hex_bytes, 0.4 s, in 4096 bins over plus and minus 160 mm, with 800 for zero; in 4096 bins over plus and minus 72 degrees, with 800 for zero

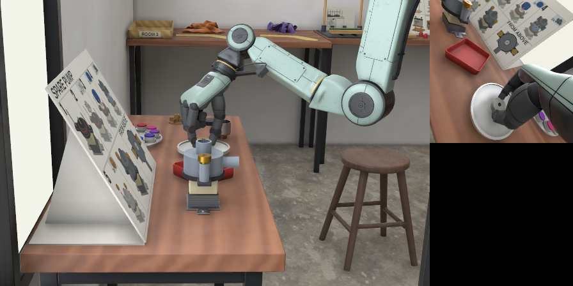R -19 433 1496, 0 100 0, -83 0 -56, 14, tips 19 32 148, 21 78 150, 8 52 82, -13 49 73. Base. Camera 466, 1 28 96, 100 -2 0

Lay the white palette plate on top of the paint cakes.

4E19DF652802800895FFA8038377F880C7BE7ED8018087D28008147CE800800800
